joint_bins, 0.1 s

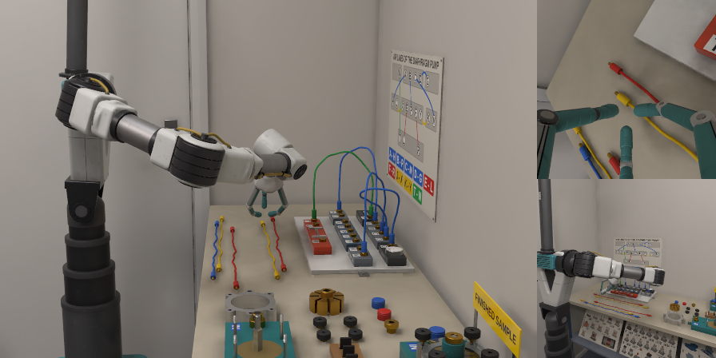R joints 76 46 -88 100 -73 50 -50, 498 38 59, -2 67 -74, 2 -74 -67, 22, tips 0 -18 200, 15 8 199, -15 9 199. Torso joints 309. Base. Camera 350 -1933 583, 8 97 -21, 100 -8 0

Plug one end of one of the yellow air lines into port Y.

126 122 128 123 129 129 122 32 128 128 128 128 128 128 128 128 128 128 128 128 128
